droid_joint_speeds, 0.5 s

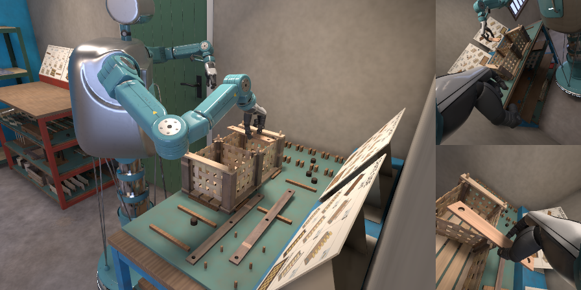R joints 52 52 -39 112 61 -77 14, 498 -243 256, 0 -2 -100, 87 49 -1, 13, tips 15 27 124, 15 66 125, 6 45 62. L joints 51 77 -38 104 113 -78 -55, 401 351 280, 0 0 -100, -24 97 0, 25, tips 17 -19 107, 17 -75 107, 6 -43 74. Torso joints 373. Base. Camera 239 -1161 655, 12 90 -43, 99 -13 2

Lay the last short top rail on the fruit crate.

[-0.02, -0.20, -0.12, 0.05, 0.07, 0.05, -0.26, 1.00, 0.000, 0.000, 0.000, 0.000, 0.000, 0.000, 0.000, 0.000, 0.000, 0.00, 0.00, 0.00, 0.00, 0.00, 0.00, 0.00, 0.74, 0.000, 0.000, 0.000, 0.000, 0.000, 0.000, 0.000, 0.000, 0.000, 0.000, 0.000, 0.000, 0.000]
